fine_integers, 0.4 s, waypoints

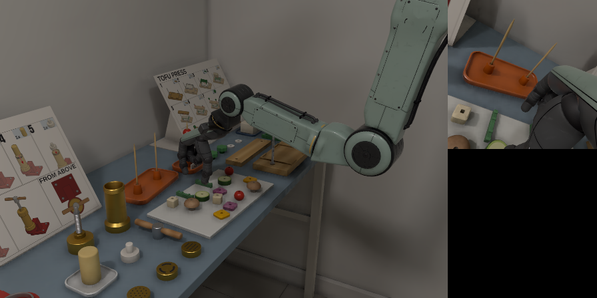R 613 -63 74, 3 5 -100, 95 -31 1, 40, tips 20 16 149, 20 97 150, 8 52 90, -13 48 80. Camera 38 876 577, 43 -83 -36, -89 -46 0
61295,-6261,7362,-25244,-18282,-875,3960,1987,1591,14867,1970,9676,14986,767,5245,8956,-1341,4843,8012

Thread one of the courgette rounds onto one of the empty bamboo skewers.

58847,-5761,7027,-27268,-12747,-3699,3925,1994,1613,14869,1972,9695,14988,764,5246,8968,-1341,4852,8012
